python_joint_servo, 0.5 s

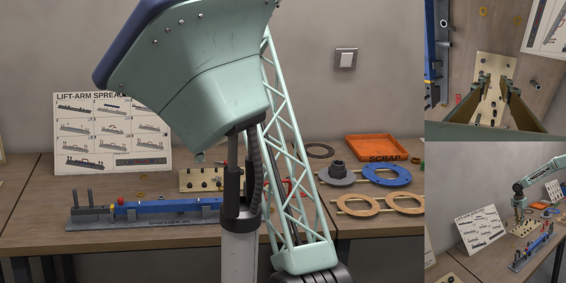R joints 14 39 85 -5 57 -77, 849 -234 97, -4 -6 -100, 91 -42 -1, 30. Torso joints 17. Base. Camera -490 549 869, 77 -48 -42, -53 -85 0
arm.servo_j([0.251, 0.685, 1.484, -0.082, 0.999, -1.345])
arm.gripper.move(0.030)
torso.move(0.017)
base.move(0.000, 0.000, 0.000)

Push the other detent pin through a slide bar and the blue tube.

arm.servo_j([0.533, 0.775, 1.426, 0.502, 0.935, -1.717])
